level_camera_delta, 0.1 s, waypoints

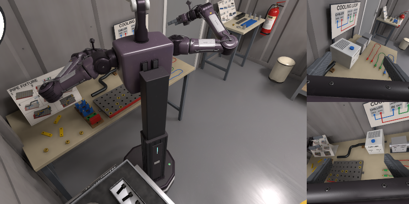R 145 559 1385, -81 50 30, 50 33 80, 110. L -338 707 1262, 37 30 88, 93 -11 -35, 110. Base. Camera 1126, 0 70 71, 100 0 0

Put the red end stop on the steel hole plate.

R500500500500500500500 L490640430463464484500 B499500500
